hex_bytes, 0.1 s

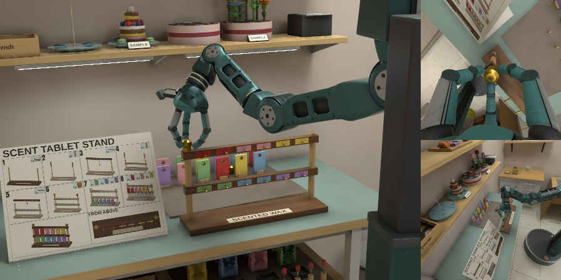R -75 411 1397, -13 99 -2, 75 11 65, 32, tips 0 -24 152, 22 12 153, -21 12 152. Base. Camera 667, -1 28 96, 100 3 0

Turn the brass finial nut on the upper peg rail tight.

7F87FF80480C7DC6E7D428008338007CD7E680082E7E97F3800800800
